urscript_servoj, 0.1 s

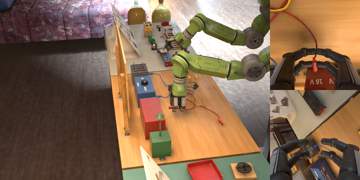R joints 4 -33 51 99 128 102 -1, 486 -310 151, 49 -38 -79, -62 49 -61, 29, tips 18 -22 131, 18 22 130, -18 22 131, -18 -23 130. L joints -15 3 38 59 38 -119 -38, 544 87 39, 9 2 -100, 4 100 3, 0, tips 18 8 131, 18 -4 131, -18 -12 129, -18 10 129. Torso joints 748. Base. Camera 853 1419 970, -7 -85 -51, -99 12 -5
servoj([0.0626, -0.5752, 0.8869, 1.7293, 2.2358, 1.7764, -0.0156]) # right
rq_move(197) # right
set_thumb([0.018, -0.022, 0.131]) # right
set_index([0.018, 0.022, 0.130]) # right
set_middle([-0.018, 0.022, 0.131]) # right
set_ring([-0.018, -0.023, 0.130]) # right
servoj([-0.2580, 0.0605, 0.6701, 1.0384, 0.6616, -2.0842, -0.6576]) # left
rq_move(255) # left
set_thumb([0.018, 0.008, 0.131]) # left
set_index([0.018, -0.004, 0.131]) # left
set_middle([-0.018, -0.012, 0.129]) # left
set_ring([-0.018, 0.010, 0.129]) # left
set_torso([0.748])
set_base([0.000, 0.000, 0.0000])

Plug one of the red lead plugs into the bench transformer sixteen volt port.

servoj([0.0631, -0.5805, 0.8958, 1.7309, 2.2341, 1.7820, -0.0200]) # right
set_index([0.018, 0.023, 0.130]) # right
servoj([-0.2273, 0.1836, 0.6259, 0.9022, 0.7122, -2.0981, -0.7510]) # left
set_thumb([0.018, -0.009, 0.117]) # left
set_index([0.018, 0.021, 0.109]) # left
set_middle([-0.018, 0.012, 0.112]) # left
set_ring([-0.018, -0.013, 0.113]) # left
set_torso([0.746])
set_base([0.000, 0.000, 0.0001])
